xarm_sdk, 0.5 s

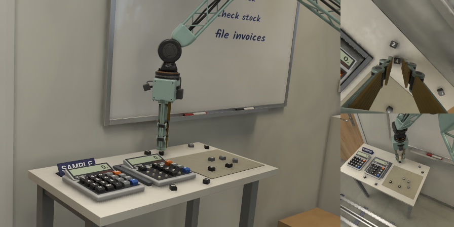R 722 -562 848, 0 1 -100, -80 -60 -1, 28. Base. Camera 1763 560 1248, -68 -71 -19, -73 68 8
arm.set_servo_cartesian([722.4, -561.7, 847.6, -179.6, 0.2, -53.2])
arm.set_gripper_position(134)
base.move(0.0, 0.0, 0.0)

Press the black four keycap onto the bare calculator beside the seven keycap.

arm.set_servo_cartesian([723.1, -560.8, 834.8, -179.9, 0.1, -53.3])
